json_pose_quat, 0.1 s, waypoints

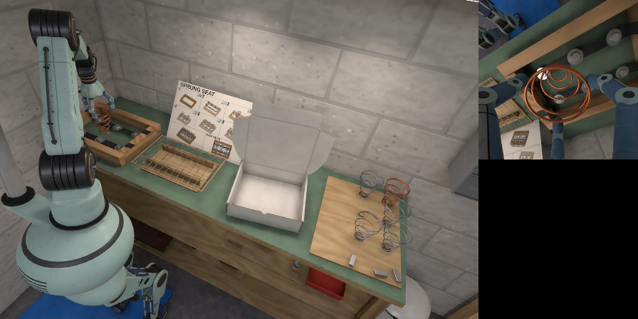R 373 329 980, 0 -1 -100, 85 53 0, 88, tips 0 -54 147, 45 25 147, -44 25 147. Base. Camera -363 -639 1715, 69 26 -67, 42 -91 7
{"arm": {"position": [0.373, 0.329, 0.980], "rotation": [0.003, 0.486, 0.874, -0.002], "gripper": 0.088, "thumb": [0.000, -0.054, 0.147], "index": [0.045, 0.025, 0.147], "middle": [-0.044, 0.025, 0.147]}, "base": [0.000, 0.000, 0.000]}

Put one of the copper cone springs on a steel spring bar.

{"arm": {"position": [0.388, 0.337, 0.975], "gripper": 0.074, "thumb": [0.000, -0.051, 0.147], "index": [0.041, 0.023, 0.147], "middle": [-0.039, 0.023, 0.146]}}
